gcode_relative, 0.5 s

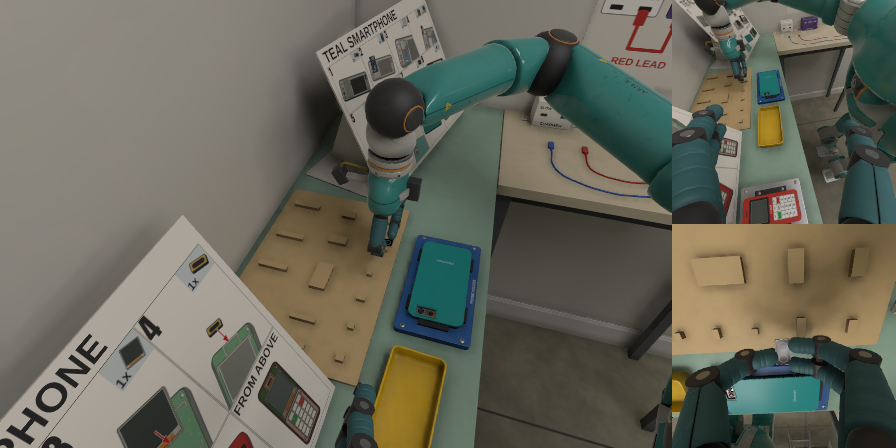R 508 -241 48, 0 -1 -100, -2 -100 1, 10, tips 0 -15 129, 12 12 131, -12 12 131. L 387 122 217, -12 -85 -51, -97 20 -11, 126, tips 0 75 145, 12 -74 147, -12 -74 147. Camera 430 236 536, 23 -69 -68, -95 -30 -2

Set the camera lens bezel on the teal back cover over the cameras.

T1 G91 G1 X-71.7 Y76.6 Z-7.4 A0.2 B0.2 C0.5 S6.1
